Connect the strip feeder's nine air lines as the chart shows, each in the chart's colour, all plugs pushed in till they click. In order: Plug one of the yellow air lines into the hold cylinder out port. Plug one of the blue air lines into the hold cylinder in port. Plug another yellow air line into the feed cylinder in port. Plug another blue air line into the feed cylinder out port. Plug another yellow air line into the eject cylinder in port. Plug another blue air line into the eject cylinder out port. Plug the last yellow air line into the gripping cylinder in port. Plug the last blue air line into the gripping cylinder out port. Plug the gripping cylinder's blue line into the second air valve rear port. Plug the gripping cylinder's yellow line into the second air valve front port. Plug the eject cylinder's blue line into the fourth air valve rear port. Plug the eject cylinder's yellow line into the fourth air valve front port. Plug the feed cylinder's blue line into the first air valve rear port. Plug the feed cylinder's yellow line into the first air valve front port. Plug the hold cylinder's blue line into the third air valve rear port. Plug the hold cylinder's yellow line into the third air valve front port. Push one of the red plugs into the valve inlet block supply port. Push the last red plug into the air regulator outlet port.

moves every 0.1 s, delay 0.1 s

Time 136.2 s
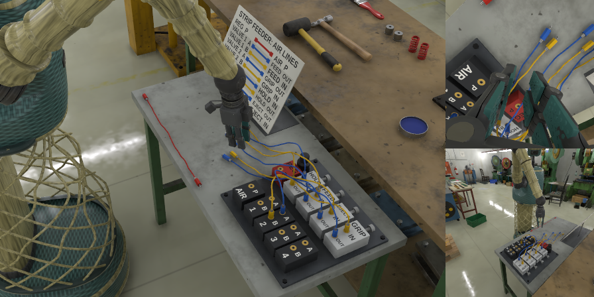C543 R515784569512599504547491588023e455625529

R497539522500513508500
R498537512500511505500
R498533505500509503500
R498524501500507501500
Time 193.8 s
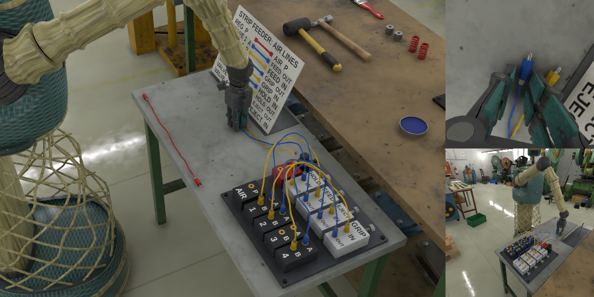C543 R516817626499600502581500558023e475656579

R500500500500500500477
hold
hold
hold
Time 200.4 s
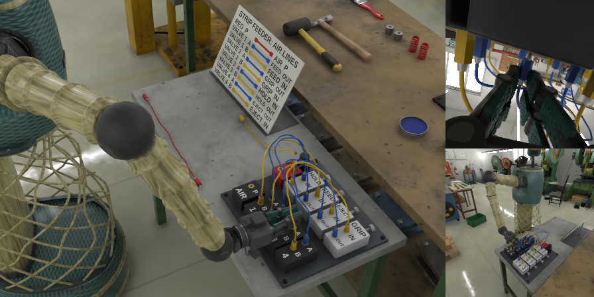C543 R549797502590504544456500590013e453681464

R499505502
R499506501
R499506500
R499507500
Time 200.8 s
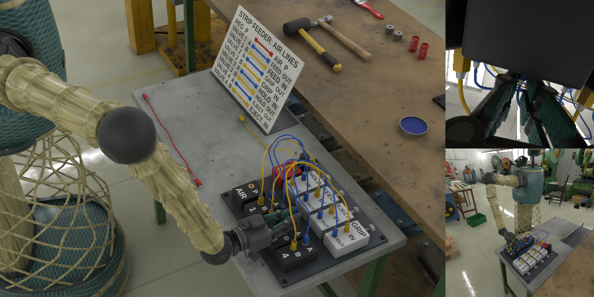C543 R549798502590501544456500590013e454685464

R500508500
R500508500
R500508500
hold
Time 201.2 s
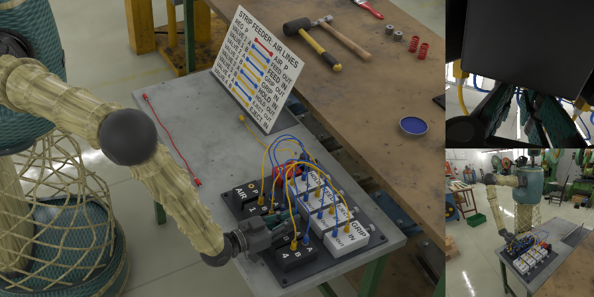C543 R548800502590501544456500590013e455687464

hold
R500502501
R500500501500500502510
R500499501500500501509
hold
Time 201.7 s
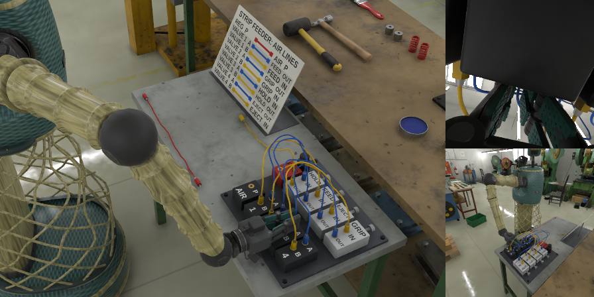C543 R549800502590502544456500590013e455686464

hold
R499499500
R496498498
R491497496e492498492
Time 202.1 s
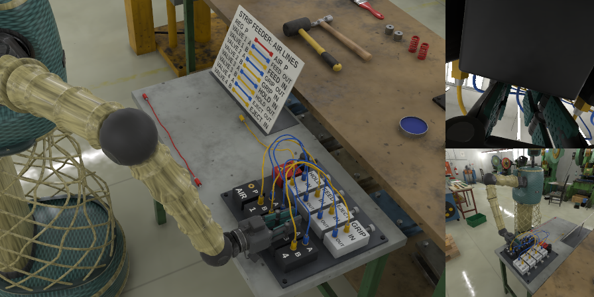C543 R548800502590502544456500590023e455686464

R482495492
R474492488
R468490487500500501500
R467488487500500502500
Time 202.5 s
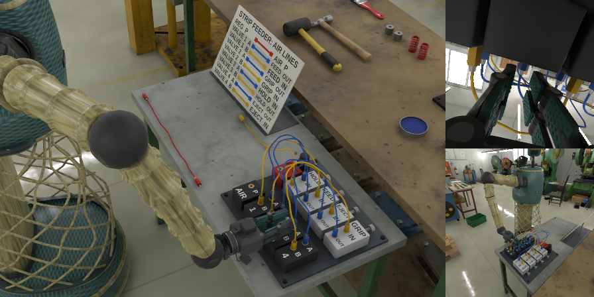C543 R541798499590502544456500590023e449684459

R470485489499501505500
R476483493499501508500
R484480500499501513500
R489478503499502516500
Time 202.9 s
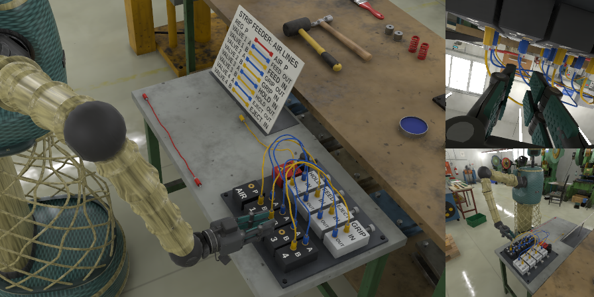C543 R529792494590509543457497590023e440672455

R492475505499503518500
R492476506499504519500
R494477506498503519500
R494478506498503519500
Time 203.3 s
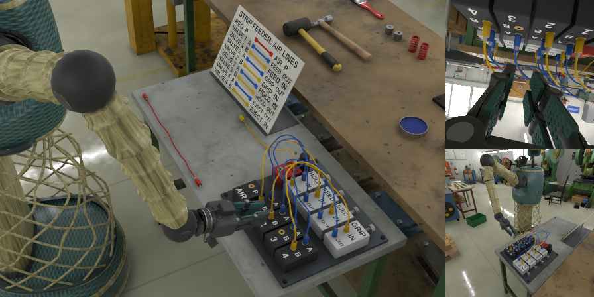C543 R524782496586532539463487592023e437649466

R494477505499503519500
R494477506499503519500e485458530
R494478508498503519500e483462528
R494479509498504519500e483466526
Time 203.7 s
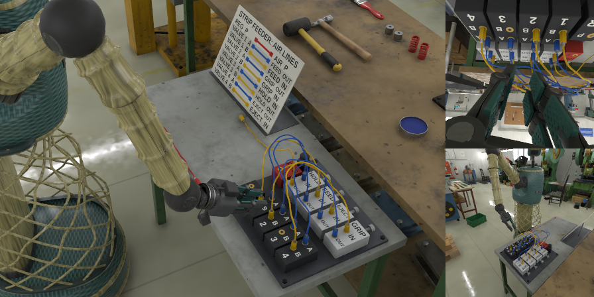C543 R522773498575555536471479593023e433629479

R494481514499506518500
R494484523500508516500
R493487534500511515500
R493490541500512514500
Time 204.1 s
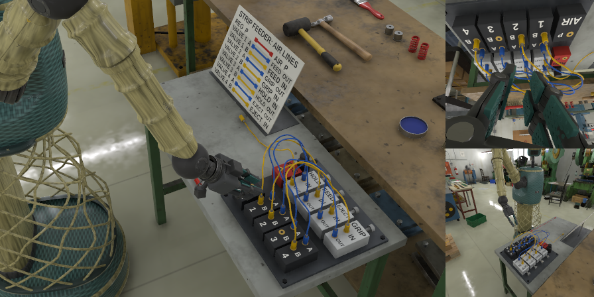C543 R519766504561573530485473595023e427617490

R493491546501513513500
R492492547501514513500
R492492547501514513500
R492492547501514513500
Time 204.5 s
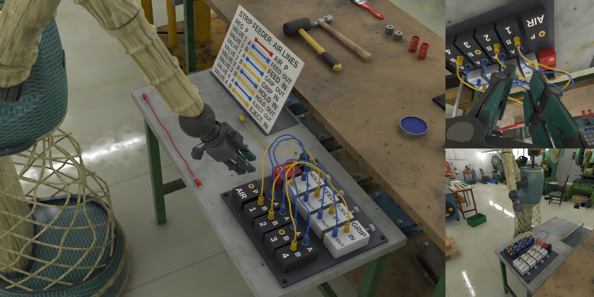C543 R516762523550584520510472595023e426609505

R492493547501513512500e501503495
R493495548502513512500e507503502
R496500548502513511500e515504516
R499506549501512510500e522505527
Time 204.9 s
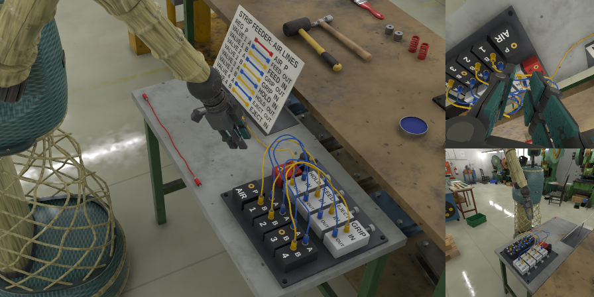C543 R513759544537592512535474590023e427608507

R503513550501511509500
R506518550501510507500
R507522551500510506500
R508523552500510506500e532517546
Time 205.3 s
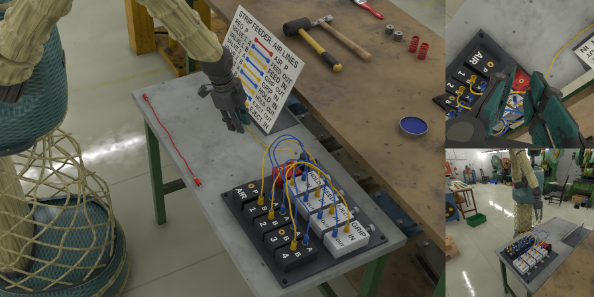C543 R514764565526596507553479582023e439611523

R509523552501510506500
R509524549501510506500
R509524550500510506500
R509523551500510506500e525526537
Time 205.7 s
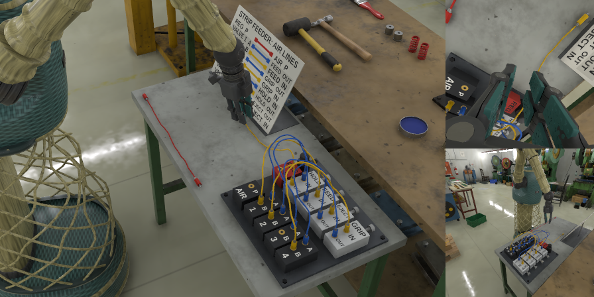C543 R518774587517598504567486573023e452619543

R508523551501510506500e524528533
R508524550501510505500e522529533
R508524548500510505500
R507525546500510505500
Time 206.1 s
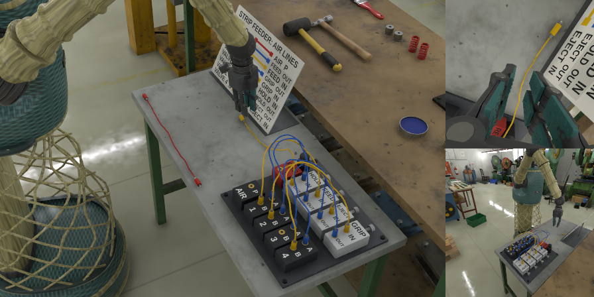C543 R522784609508600502578492562023e462631559

R505529536501511505500
R503532525501512504500
R501533512501511502500e513526515
R499530504501510501500
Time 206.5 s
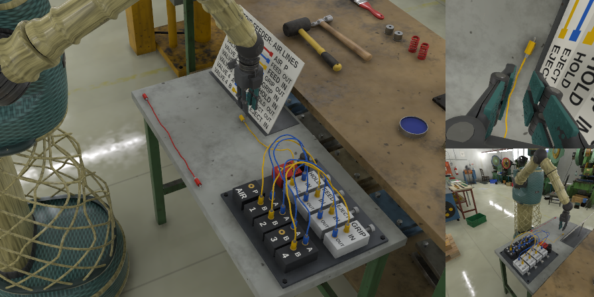C543 R524797625500600501588499548023e470645573

R499521500501507500500
R499513499501504500500
R499506500
hold
